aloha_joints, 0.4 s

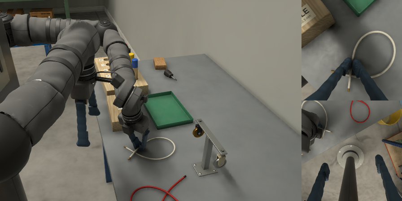R joints 102 38 -86 122 -115 116 -131, 400 -115 1067, 0 0 -100, -5 -100 0, 124. L joints 88 12 -105 89 110 -102 167, 540 32 865, 14 21 -97, 83 -56 0, 5. Camera 554 -746 1556, 2 84 -54, 100 -1 2
[1.541, 0.202, -1.838, 1.545, 1.917, -1.783, 2.920, 0.04, 1.775, 0.663, -1.495, 2.131, -2.004, 2.031, -2.284, 1.00]

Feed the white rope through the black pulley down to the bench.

[1.566, 0.232, -1.815, 1.574, 1.915, -1.776, 2.898, 0.00, 1.775, 0.663, -1.494, 2.131, -2.004, 2.031, -2.283, 0.68]
